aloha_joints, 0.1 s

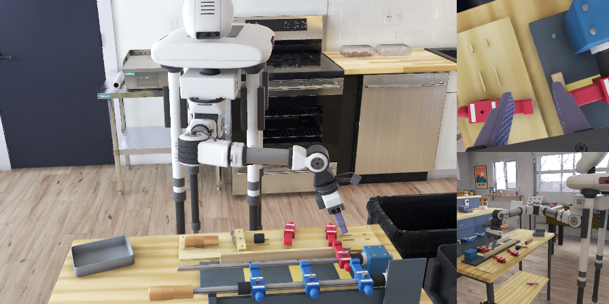R joints 3 98 -91 93 -83 67 -7, 637 461 917, 2 37 -93, 99 11 6, 45. Torso joints 597. Base. Camera 1898 308 1670, -91 -13 -39, -13 99 -2
[0.046, 1.706, -1.580, 1.619, -1.456, 1.177, -0.114, 0.41, 0.597, 0.000, 0.000, 0.000]

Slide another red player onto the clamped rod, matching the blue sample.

[0.014, 1.701, -1.575, 1.588, -1.409, 1.257, -0.417, 0.41, 0.597, 0.000, 0.000, 0.001]
